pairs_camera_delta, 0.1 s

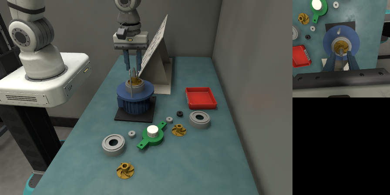R -46 -112 682, 4 82 57, -99 -5 13, 30. Base. Camera 491, -3 -82 -57

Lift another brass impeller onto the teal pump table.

position x=+1 y=+27 z=+19 rotation rx=+0.1 ry=-0.1 rz=+0.1
